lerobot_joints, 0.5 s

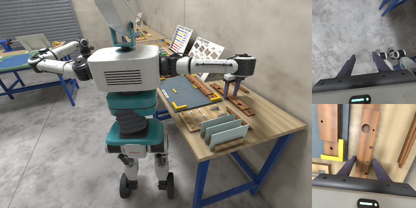R joints 80 111 -95 96 -88 76 -34, 234 -635 4, 0 0 -100, 32 -95 0, 68. L joints 103 78 -91 118 -82 99 40, 370 364 134, 0 0 -100, 0 -100 0, 68. Torso joints 334. Base. Camera -709 -204 629, 81 8 -58, 5 -100 -7
{"right_j1.pos": 80.2, "right_j2.pos": 110.9, "right_j3.pos": -94.9, "right_j4.pos": 95.9, "right_j5.pos": -88.0, "right_j6.pos": 75.7, "right_j7.pos": -34.3, "right_grip.pos": 53, "left_j1.pos": 102.9, "left_j2.pos": 78.1, "left_j3.pos": -90.6, "left_j4.pos": 117.8, "left_j5.pos": -82.1, "left_j6.pos": 99.3, "left_j7.pos": 40.1, "left_grip.pos": 53, "t1.pos": 334.4, "forward.pos": 0.0, "left.pos": 0.0, "turn_left.pos": 0.0}

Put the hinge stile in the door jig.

{"right_j1.pos": 81.3, "right_j2.pos": 111.5, "right_j3.pos": -94.6, "right_j4.pos": 96.5, "right_j5.pos": -88.4, "right_j6.pos": 76.9, "right_j7.pos": -34.2, "right_grip.pos": 37, "left_j1.pos": 102.9, "left_j2.pos": 78.2, "left_j3.pos": -90.6, "left_j4.pos": 117.9, "left_j5.pos": -82.1, "left_j6.pos": 99.2, "left_j7.pos": 40.1, "left_grip.pos": 53, "t1.pos": 334.6, "forward.pos": 0.0, "left.pos": 0.0, "turn_left.pos": 0.0}
